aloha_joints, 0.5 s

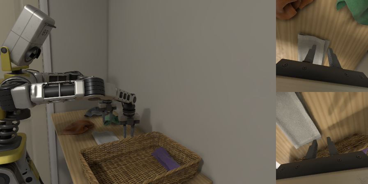R joints 99 20 -120 65 -70 69 -42, 556 -151 83, 0 0 -100, 99 -15 0, 30. L joints 88 22 -97 79 90 -82 -31, 504 88 92, 0 0 -100, 100 3 0, 37. Torso joints 450. Base. Camera 181 -1028 532, 43 88 -21, 90 -43 4
[1.539, 0.389, -1.700, 1.383, 1.571, -1.424, -0.545, 0.33, 1.720, 0.353, -2.098, 1.141, -1.229, 1.209, -0.734, 0.27, 0.450, 0.000, 0.000, 0.000]

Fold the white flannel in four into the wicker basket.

[1.546, 0.417, -1.700, 1.421, 1.565, -1.424, -0.527, 0.33, 1.729, 0.358, -2.104, 1.164, -1.228, 1.203, -0.650, 0.38, 0.450, 0.000, 0.000, 0.000]
